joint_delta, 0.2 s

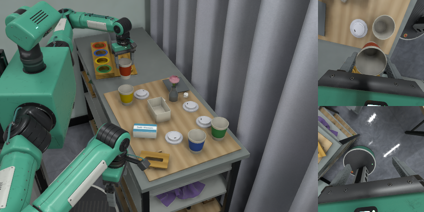R joints 120 85 -100 136 -73 102 -114, 355 -373 259, -1 0 -100, -23 -97 0, 110. L joints 97 99 -87 134 96 -97 -29, 339 449 199, 0 -1 -100, -90 -43 0, 71. Torso joints 623. Base. Camera 450 -998 1080, 4 78 -63, 100 -4 1

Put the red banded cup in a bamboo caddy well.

R515500481501497497499500 L524567469461473491412497 T503 B500500500
